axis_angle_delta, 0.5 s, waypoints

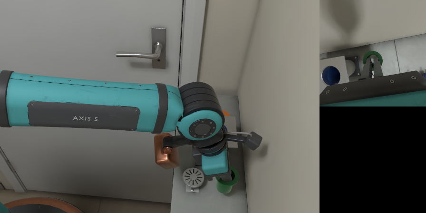R 571 -265 94, 30 -22 -93, -59 -81 0, 7. Camera 240 -509 739, 36 57 -74, 85 -53 0

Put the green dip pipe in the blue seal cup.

position: 2.4 5.6 8.0; rotation: -0.53 -0.83 0.18 0.1; gripper: 1.1
